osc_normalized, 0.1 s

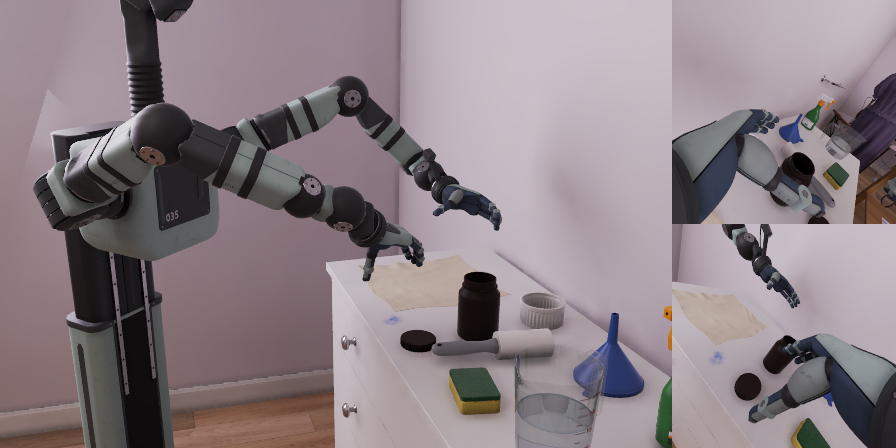R 548 74 1042, -16 32 -93, 49 85 20, 81, tips 12 -9 104, 18 86 105, 3 88 105, -10 88 102. L 594 329 1073, 29 -91 -29, -95 -31 5, 81, tips 13 22 97, 18 -100 98, 3 -101 99, -11 -101 95. Camera 1073 -959 1476, -50 81 -29, 85 52 -2

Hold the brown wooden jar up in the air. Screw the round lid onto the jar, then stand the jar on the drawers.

[0.008, 0.064, -0.079, -0.073, -0.051, 0.058, -1.00, 0.000, 0.000, 0.000, 0.000, 0.000, 0.000, 0.000, 0.000, 0.000, 0.000, 0.000, 0.000, 0.032, -0.010, -0.087, 0.009, -0.015, -0.033, -1.00, 0.000, 0.000, 0.000, 0.000, 0.000, 0.000, 0.000, 0.000, 0.000, 0.000, 0.000, 0.000]
